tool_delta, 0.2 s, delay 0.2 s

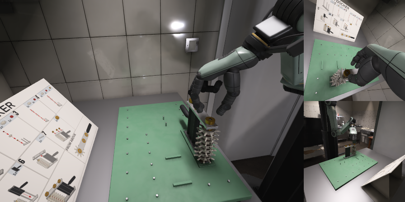R 156 206 347, -1 100 0, -88 -1 47, 33, tips 20 30 148, 31 82 150, 8 82 150, -13 48 79. Base. Camera 422, -2 46 89, 100 4 0

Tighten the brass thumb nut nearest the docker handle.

R469522497500500468499t500500500i500500500m500500500r500500499 B500500500
